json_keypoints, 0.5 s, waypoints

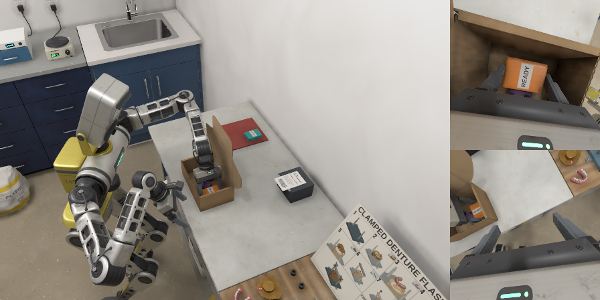R 404 -209 205, 52 13 -85, 24 -97 0, 110. L 464 33 32, 16 -30 -94, -88 -48 0, 77. Base. Camera 638 -996 1242, -8 73 -68, 100 10 -1
{"right": {"points": [342.3, -225.0, 306.9, 388.6, -146.2, 205.5, 420.1, -272.4, 205.3]}, "left": {"points": [444.6, 69.3, 144.9, 421.6, 9.8, 32.3, 506.7, 56.5, 32.1]}, "base": [0.0, 0.0, 0.000]}

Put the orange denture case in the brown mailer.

{"right": {"points": [342.0, -225.3, 307.1, 388.3, -146.5, 205.8, 419.8, -272.6, 205.4]}, "left": {"points": [444.1, 69.3, 130.6, 424.8, 11.6, 17.9, 502.9, 54.5, 17.9]}, "base": [0.1, -0.1, 0.000]}
